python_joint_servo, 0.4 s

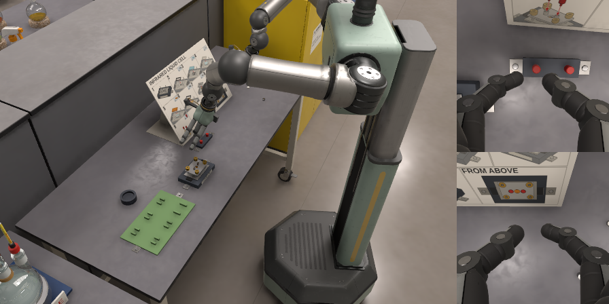R joints 100 75 -120 132 -65 -37 -108, 452 -374 142, 42 -16 -89, -36 -93 0, 17, tips 0 -18 145, 23 103 129, 0 16 146, -23 102 130. L joints 99 -1 -128 85 -43 -3 -117, 572 -65 84, 25 -16 -95, -43 -90 4, 19, tips 0 19 145, 23 -101 131, 0 -17 147, -23 -101 131. Torso joints 792. Base. Camera 368 1210 1146, 5 -74 -67, -100 -7 0
right.servo_j([1.753, 1.303, -2.090, 2.301, -1.137, -0.638, -1.878])
right.gripper.move(0.017)
right.move_thumb(0.000, -0.018, 0.145)
right.move_index(0.023, 0.103, 0.129)
right.move_middle(0.000, 0.016, 0.146)
right.move_ring(-0.023, 0.102, 0.130)
left.servo_j([1.729, -0.012, -2.229, 1.492, -0.748, -0.047, -2.048])
left.gripper.move(0.019)
left.move_thumb(0.000, 0.019, 0.145)
left.move_index(0.023, -0.101, 0.131)
left.move_middle(0.000, -0.017, 0.147)
left.move_ring(-0.023, -0.101, 0.131)
torso.move(0.792)
base.move(0.000, 0.000, 0.000)

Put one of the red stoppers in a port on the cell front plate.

right.servo_j([1.747, 1.303, -2.093, 2.298, -1.129, -0.643, -1.882])
right.move_thumb(0.000, -0.019, 0.145)
left.servo_j([1.662, 0.006, -2.203, 1.481, -0.747, -0.132, -2.169])
left.move_index(0.023, -0.103, 0.129)
left.move_middle(0.000, -0.018, 0.146)
left.move_ring(-0.023, -0.103, 0.129)
torso.move(0.795)
